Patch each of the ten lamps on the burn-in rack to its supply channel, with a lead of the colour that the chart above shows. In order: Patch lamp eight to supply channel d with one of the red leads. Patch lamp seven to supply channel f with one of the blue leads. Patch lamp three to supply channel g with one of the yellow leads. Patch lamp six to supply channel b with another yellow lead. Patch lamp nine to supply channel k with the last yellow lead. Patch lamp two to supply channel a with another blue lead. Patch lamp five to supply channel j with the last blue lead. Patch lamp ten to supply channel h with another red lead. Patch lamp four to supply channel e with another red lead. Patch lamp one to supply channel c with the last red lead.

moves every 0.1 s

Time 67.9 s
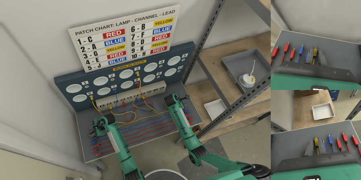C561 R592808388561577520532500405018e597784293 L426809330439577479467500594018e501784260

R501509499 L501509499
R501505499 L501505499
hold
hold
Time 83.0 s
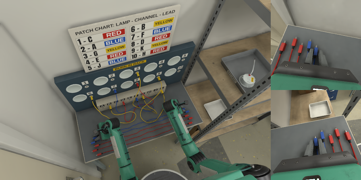C561 R590812380561576521532500405019e593787284 L433812325439577479468500595020e497788251

hold
R501499500500500500481 L500499499500500500480
hold
hold
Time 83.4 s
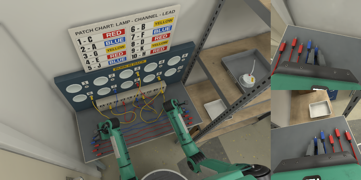C561 R590812380561576521532500405011e593787284 L433812325439577479468500595011e496788251

R500499499
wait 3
R500494499502498501500 L501495499502502501500
R500488499504496502500 L501489499505505503500
R500477498506494502500 L501477499506506504500
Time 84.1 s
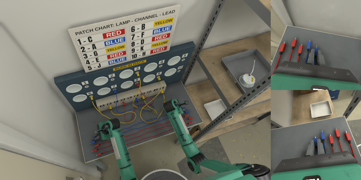C561 R590810380560577523534502406011e594788283 L433811325438576482470498595011e497789249

R497468497507493501500 L501467499506507504500
R487464495507490502500 L504464500504511504500e494503489
R476465492507487504500e502503490 L506466501502514505500e492504487
R469471489508485505500e502504487 L508473501501515504500e493503489
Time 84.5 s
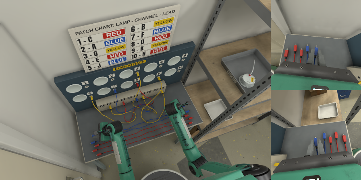C561 R584795378551576541548515414011e596789278 L434796326431573499487489599011e495791243

R466477488508483505500 L509481501499515502500
R463480490507483505500 L510488501496515500500
R459479493506483506500 L511493501495515499500
R456477495504483506500e497498505 L511496502494515498500
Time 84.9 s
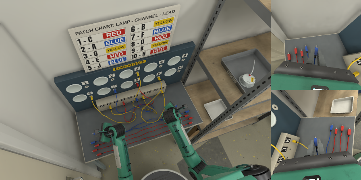C561 R568785374532573560566528430011e595790273 L439790326432572512510493599011e493792239

R454475495503484506500e502497517 L511496502493515498500
R454474496501484506500e495494519 L512496502494516497500
R454473497500484505500e491492520 L512496502494516497500
R453473496500485505500e492490525 L511496502495516497500
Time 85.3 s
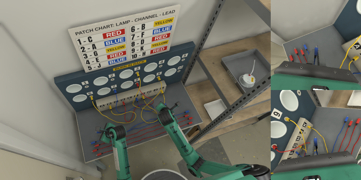C561 R550776372513574566577534447011e593788280 L443789328438576519530501595011e490792237

R454474496500485505500e491489526 L511496502496516497500
R454474497499485505500e492487531 L511496502497516497500
R454473497499485504500e488485529 L510496503497516496500
R455473498499484504500e480484521 L510496506498517496500
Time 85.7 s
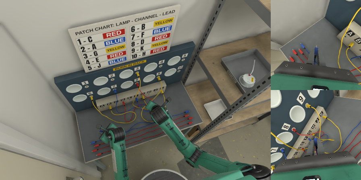C561 R527763371491574567586540467011e589783292 L448787329449581529555505583011e486792235

R455474498499484504500e476483515 L509496507498517497500
R454474497499484505500e478482516 L509496506500516498500
R454473497500483505500e488480525 L509496506501516498500
R456473498501483506500e490481525 L509496505502517499500
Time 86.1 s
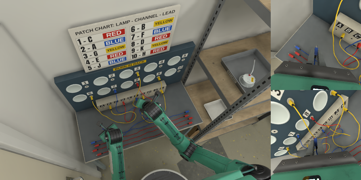C561 R508754370473574562588544485011e580775300 L451787332459583538572503569011e482791234

R456474499502483507500e493481525 L509497506503518499500
R455475500503482507500e495480525 L507501512504517500500
R456475503504482507500e492479521 L504505520505517501500
R457478510503484507500e493476524 L501512531505516501500
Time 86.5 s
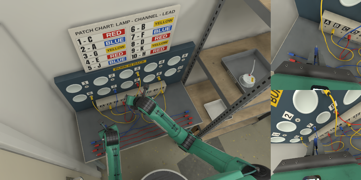C561 R488743370452569554585552510011e576766310 L454787337472581551588500548011e477791230

R460482517503487506500e495473528 L496517540504513501500
R471489525502491504500e495475523 L492521545503508501500
R482495529501495503500 L489521544503504501500
R489498527 L489518537503502501500
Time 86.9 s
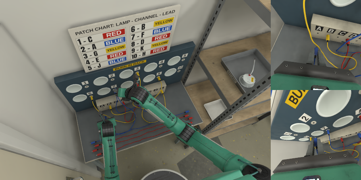C561 R472737378439563547578557526011e573756319 L451795354480578559594500533011e473788238

R494499521 L492514528
R498499513 L496508517
R500500507 L499504509
L500500503
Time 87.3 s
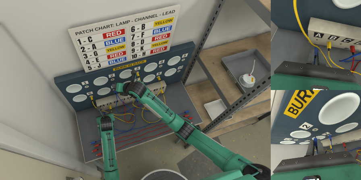C561 R469737387438563547577558526011e572752321 L447801365480577561595500532011e472786244

hold
hold
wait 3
R502498499
R503498499
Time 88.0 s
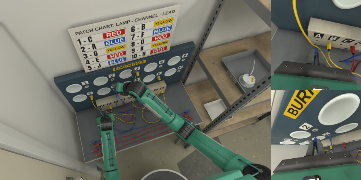C561 R469737387438563547577558526011e572752321 L447801365480577561595500532011e472786244

hold
hold
hold
R501499502 L499498502
R501500506 L498498505499499501500
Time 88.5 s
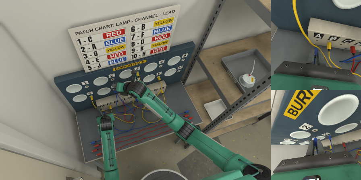C561 R470737387438563547577558526011e572752321 L447801366480577561595500532011e472786245

R500500508499499499500 L498498506498499501500
R500500509 L498498507
R500499507500500500500 L498498507
R499498506 L499498506
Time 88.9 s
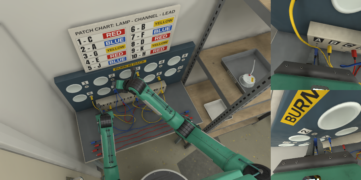C561 R469737391438564546578557526011e571750323 L446801369479578559595501533011e472784248

R499498505 L499498505
R499499506 L498498506
R499499506 L498498507
R499499507 L498499508
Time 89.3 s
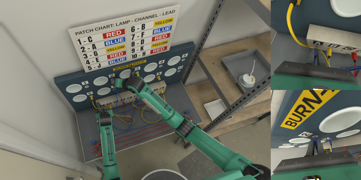C561 R468737394438564546578557526011e570747324 L445801371479578559595501533011e471783251

R500498509 L498499509
R499499510 L497499510
hold
hold
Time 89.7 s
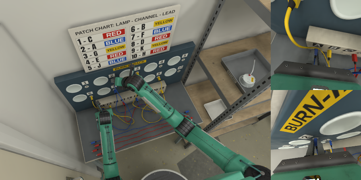C561 R467737395438564545578557526011e569746324 L444801372479579558595501532011e471782253

R502498502 L500499502
R503498499 L501499499
R503498498 L501499498
R503498498501501501514 L502499498500500500514
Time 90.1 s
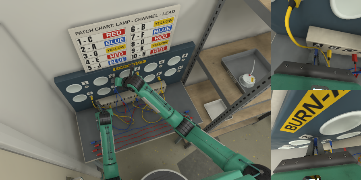C561 R467737395438564546578557527011e570747324 L444801372479578559595501532011e471783252

R503498499500501500509 L501499499500500500509
R503498500500500500500 L501498500
hold
hold
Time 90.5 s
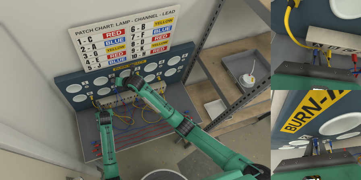C561 R468737395438563546578557526020e570747324 L444801373479578559595501532020e471783252

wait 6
L502498499
hold
hold
hold
R504497497 L502496497
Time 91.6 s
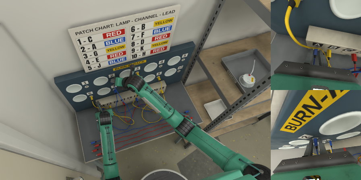C561 R468737395438563546578557526020e570747324 L445801372479578559595501532020e471783252

R507494493 L503492492
R512492484 L507485481
R516492476 L511481470
R516496469 L514481461
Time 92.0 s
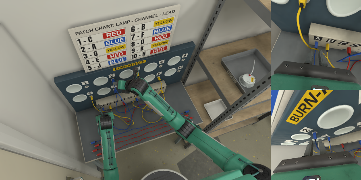C561 R473734387438563546578557527020e573751322 L448794363479578559595501533020e472785246

R515499466e510518491 L515483456
R515503466500501499500e511518490 L515485454500499500500
R519505469499503499500e510518489 L514486454500497500500
R528509477498507497500 L511488455499493500500
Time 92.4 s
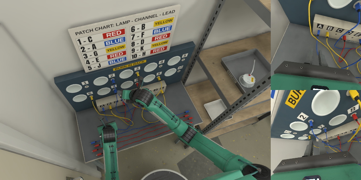C561 R480736374440564548579557523020e577759318 L454788343477578559593501536020e474790232

R537514485497512495500 L508490458499488500500
R542519491497515494500 L503494467500485501500
R546524495497516493500 L498498477500483501500
R547527498497517493500 L495501486500482500500
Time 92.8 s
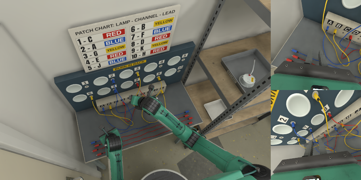C561 R496743370455570555586551506020e584768313 L454786331466577553585501553020e481793224

R547528498497517494500 L493503491500482500500
R546528497498517495500e524517490 L492504493500483500500
R546527497500516495500 L492503493500483500500
R546527497501516495500 L492502494500483501500
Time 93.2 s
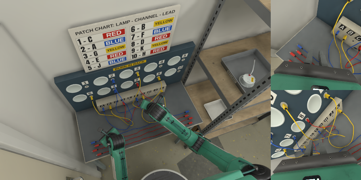C561 R518757369477574563588543481020e594775308 L450788327452577541566500575020e487794226

R547528497501516496500 L492503494500483501500
R546528497501515497500 L491503494500483500500
R546527497501515496500e529514486 L491503494500483500503
R546527498500515496500e528511487 L491502493500483501500
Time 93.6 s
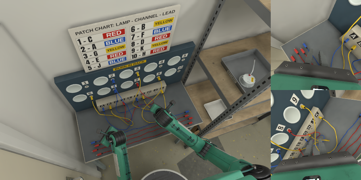C561 R538769368496574567584539462020e607783301 L446790325443577528544501590023e493794231

R546528498500515496500e526510485 L491503493501483501500
R546528498500515495500e525509484 L491503494503484501496
R545527497499514495500e524508485 L491503494503485502500
R545526498499514495500e522507486 L490503494503485502500
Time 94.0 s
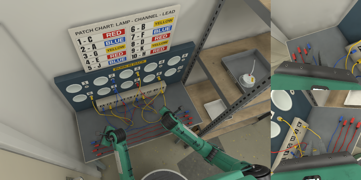C561 R555780368513574566577534446020e618787294 L442791323437575517524498597019e497793234

R546527499498515495503e520505487 L490504494504486502500
R544526501497516494500e515503490 L490506494504486502500
R542524502495517494500e510501495 L490508494503486501500
R540521505494517494496 L491511494502486500500
